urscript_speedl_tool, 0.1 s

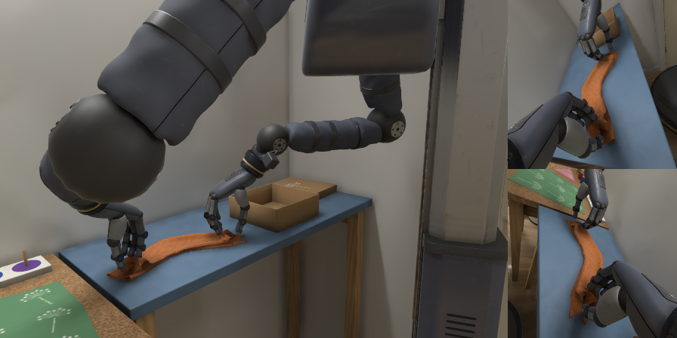R -65 322 821, 0 100 0, -100 0 -9, 28, tips 15 25 124, 21 69 126, 4 69 125, -12 69 122, -28 71 109. L -247 321 678, 0 100 0, -32 0 -95, 28, tips 15 -25 124, 21 -69 125, 4 -68 125, -12 -69 122, -27 -71 110. Base. Camera 357, -1 22 97, 100 3 0

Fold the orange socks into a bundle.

speedl(in_tool([-0.002, -0.024, -0.028, 0.00, 0.00, 0.00]), a=5) # right
rq_move(157) # right
set_thumb([0.000, -0.063, -0.001]) # right
set_index([0.000, 0.055, -0.001]) # right
set_middle([0.000, 0.054, -0.001]) # right
set_ring([0.000, 0.062, 0.000]) # right
set_little([0.000, 0.063, 0.000]) # right
speedl(in_tool([-0.007, 0.053, -0.056, 0.00, 0.00, 0.00]), a=5) # left
rq_move(156) # left
set_thumb([0.000, 0.063, -0.001]) # left
set_index([0.000, -0.056, 0.000]) # left
set_middle([0.000, -0.055, 0.000]) # left
set_ring([0.000, -0.057, 0.000]) # left
set_little([0.000, -0.055, 0.000]) # left
set_base([0.000, 0.000, 0.00])
